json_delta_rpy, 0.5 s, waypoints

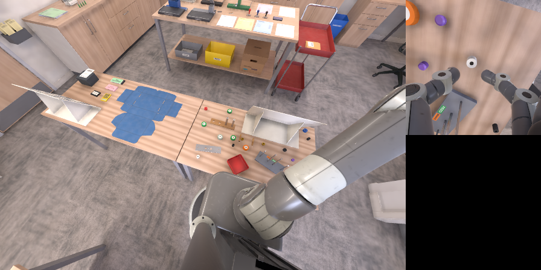R 373 -356 874, 0 0 -100, -99 -17 0, 34, tips 0 -34 175, 30 123 158, 0 23 177, -30 123 158. Base. Camera 2 176 1722, 45 15 -88, 31 -95 0

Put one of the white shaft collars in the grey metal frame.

{"arm": {"position": {"x": 2.6, "y": 1.0, "z": -38.7}, "grip": 0.24, "thumb": {"thumb_x": 0.0, "thumb_y": 3.6, "thumb_z": 0.2}, "index": {"index_x": 0.0, "index_y": 2.1, "index_z": -1.4}, "middle": {"middle_x": 0.0, "middle_y": 5.0, "middle_z": 1.0}, "ring": {"ring_x": 0.0, "ring_y": 2.0, "ring_z": -1.4}}, "base": {"forward": 0.1, "left": 0.0, "turn_left": 0.0}}
